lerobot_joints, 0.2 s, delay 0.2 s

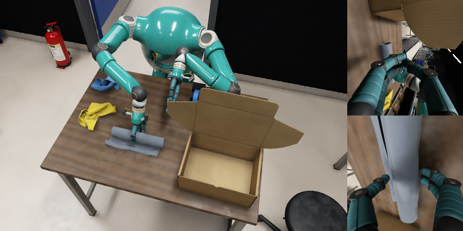R joints 131 35 -93 70 -92 72 67, 665 6 34, 37 0 -93, -93 3 -37, 67, tips 0 -43 145, 12 41 146, -12 41 147. L joints 93 55 -35 144 -151 115 69, 523 137 193, 93 0 -38, 38 -6 92, 0, tips 0 2 145, 12 -6 147, -12 -2 146. Torso joints 352. Base. Camera 1329 351 1184, -58 -14 -80, -25 97 1
{"right_j1.pos": 130.7, "right_j2.pos": 34.6, "right_j3.pos": -93.2, "right_j4.pos": 69.9, "right_j5.pos": -91.6, "right_j6.pos": 71.8, "right_j7.pos": 67.4, "right_grip.pos": 53, "right_thumb_x.pos": 0.0, "right_thumb_y.pos": -42.7, "right_thumb_z.pos": 145.3, "right_index_x.pos": 11.5, "right_index_y.pos": 41.0, "right_index_z.pos": 146.4, "right_middle_x.pos": -11.5, "right_middle_y.pos": 41.0, "right_middle_z.pos": 146.7, "left_j1.pos": 92.6, "left_j2.pos": 54.8, "left_j3.pos": -34.8, "left_j4.pos": 144.1, "left_j5.pos": -151.2, "left_j6.pos": 115.2, "left_j7.pos": 69.3, "left_grip.pos": 0, "left_thumb_x.pos": 0.0, "left_thumb_y.pos": 1.7, "left_thumb_z.pos": 145.3, "left_index_x.pos": 11.5, "left_index_y.pos": -6.1, "left_index_z.pos": 147.4, "left_middle_x.pos": -11.5, "left_middle_y.pos": -2.3, "left_middle_z.pos": 146.1, "t1.pos": 351.9, "forward.pos": 0.0, "left.pos": 0.0, "turn_left.pos": 0.0}

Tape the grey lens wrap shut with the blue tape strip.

{"right_j1.pos": 130.7, "right_j2.pos": 34.6, "right_j3.pos": -93.2, "right_j4.pos": 70.0, "right_j5.pos": -91.6, "right_j6.pos": 71.8, "right_j7.pos": 67.5, "right_grip.pos": 34, "right_thumb_x.pos": 0.0, "right_thumb_y.pos": -30.7, "right_thumb_z.pos": 145.3, "right_index_x.pos": 11.5, "right_index_y.pos": 29.0, "right_index_z.pos": 146.4, "right_middle_x.pos": -11.5, "right_middle_y.pos": 29.0, "right_middle_z.pos": 146.7, "left_j1.pos": 92.5, "left_j2.pos": 54.8, "left_j3.pos": -34.8, "left_j4.pos": 144.1, "left_j5.pos": -151.1, "left_j6.pos": 115.2, "left_j7.pos": 69.3, "left_grip.pos": 0, "left_thumb_x.pos": 0.0, "left_thumb_y.pos": -11.6, "left_thumb_z.pos": 138.2, "left_index_x.pos": 11.5, "left_index_y.pos": 6.6, "left_index_z.pos": 141.6, "left_middle_x.pos": -11.5, "left_middle_y.pos": 6.8, "left_middle_z.pos": 141.6, "t1.pos": 351.9, "forward.pos": 0.0, "left.pos": 0.0, "turn_left.pos": 0.0}
